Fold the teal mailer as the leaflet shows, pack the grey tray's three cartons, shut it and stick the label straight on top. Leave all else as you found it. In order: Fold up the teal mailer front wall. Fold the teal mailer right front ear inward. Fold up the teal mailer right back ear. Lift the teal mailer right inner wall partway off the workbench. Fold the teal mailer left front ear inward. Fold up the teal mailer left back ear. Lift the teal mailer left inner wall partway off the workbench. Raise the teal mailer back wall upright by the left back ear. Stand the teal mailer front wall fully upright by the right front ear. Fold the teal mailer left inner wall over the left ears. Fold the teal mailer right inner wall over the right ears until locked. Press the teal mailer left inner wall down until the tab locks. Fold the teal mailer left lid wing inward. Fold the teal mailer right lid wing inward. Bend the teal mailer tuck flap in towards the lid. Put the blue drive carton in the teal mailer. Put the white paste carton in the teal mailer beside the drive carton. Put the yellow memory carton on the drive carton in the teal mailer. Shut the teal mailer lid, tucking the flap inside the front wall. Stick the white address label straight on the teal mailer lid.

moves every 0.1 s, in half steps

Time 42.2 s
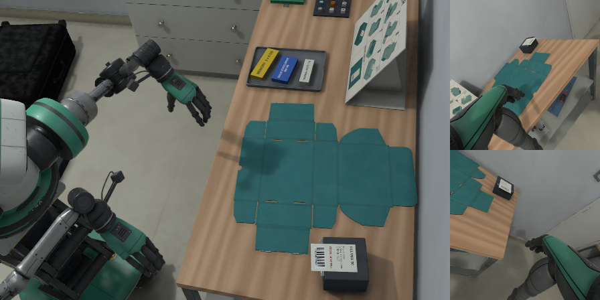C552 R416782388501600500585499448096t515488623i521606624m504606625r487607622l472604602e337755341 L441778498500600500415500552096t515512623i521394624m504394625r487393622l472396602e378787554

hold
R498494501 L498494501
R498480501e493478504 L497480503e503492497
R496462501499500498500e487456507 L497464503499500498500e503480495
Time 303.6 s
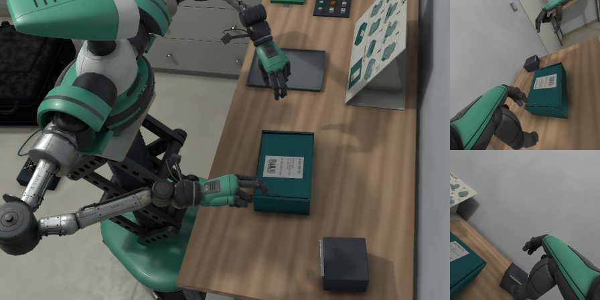C552 R487766414563578504578437506073t515503624i523591626m506591625r490540566l479539560e359731381 L507774513508598484458518589062t515492624i524415625m506414626r490460566l478461560e453747615

hold
hold
hold
hold
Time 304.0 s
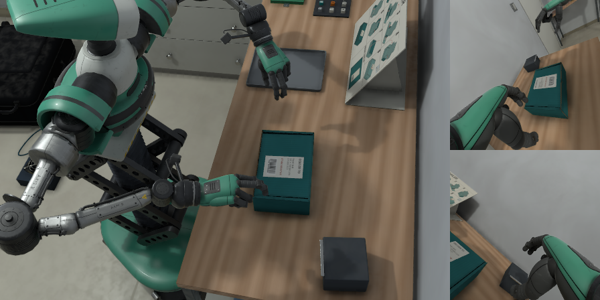C552 R487765414563578504578437506073t515503624i523591626m506591625r490540566l479539560e359731381 L507774513508598484458518589062t515492624i524415625m506414626r490460566l478461560e453747615

done
